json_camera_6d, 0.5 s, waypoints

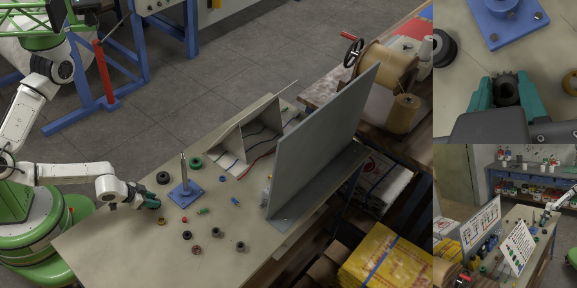R -243 220 1471, 60 29 75, 47 63 -62, 34. Base. Camera 1231, 0 -70 -72
{"arm": {"position": [-0.243, 0.220, 1.471], "rotation": [0.652, -0.719, -0.242, 0.470, 0.633, -0.616], "gripper": 0.034}, "base": [0.000, 0.000, 0.000]}

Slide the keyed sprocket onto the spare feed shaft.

{"arm": {"position": [-0.235, 0.162, 1.417], "rotation": [0.663, -0.703, -0.256, 0.440, 0.643, -0.627], "gripper": 0.001}, "base": [0.000, 0.000, 0.000]}
